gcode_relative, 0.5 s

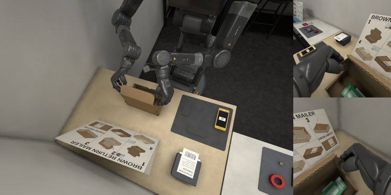R 597 -153 965, 46 35 -82, 62 -79 1, 0, tips 15 40 123, 20 53 126, 3 52 124, -12 52 120, -27 49 109. L 566 57 964, 54 -20 -82, -35 -94 -1, 0, tips 16 -41 123, 19 -55 126, 4 -52 124, -12 -53 120, -28 -50 109. Base. Camera 764 217 1637, -27 -31 -91, -50 86 -14

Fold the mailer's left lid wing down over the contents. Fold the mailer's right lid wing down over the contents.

T1 G91 G1 X-11.3 Y11.3 Z-4.5 A0.7 B-5.3 C0.0 S0.0
T1 M100 (thumb) 0.2 0.0 1.1
T1 M100 (index) -0.4 0.2 -0.3
T1 M100 (middle) 0.6 3.5 2.0
T2 G91 G1 X-7.4 Y-13.8 Z-3.9 A0.7 B-4.7 C0.2 S0.0
T2 M100 (thumb) -2.6 0.2 0.0
T2 M100 (index) -0.5 -2.0 1.6
T2 M100 (middle) -0.5 -2.0 1.7
T2 M100 (ring) -0.1 0.5 1.1
